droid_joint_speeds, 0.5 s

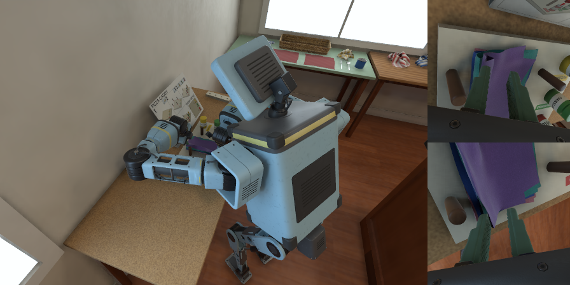R joints 122 -10 -106 106 -93 98 80, 338 36 892, 25 -36 -90, 52 -73 44, 22. L joints 112 50 -96 111 80 -57 -82, 520 163 893, 25 -35 -90, 52 -74 43, 22. Torso joints 414. Base. Camera -282 592 1749, 57 -44 -69, -59 -81 3

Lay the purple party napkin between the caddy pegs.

[-0.02, 0.25, 0.16, 0.17, 0.03, -0.14, -0.07, 0.80, 0.14, -0.18, 0.00, -0.14, 0.17, -0.36, 0.00, 0.80, 0.000, 0.000, 0.000, 0.000]
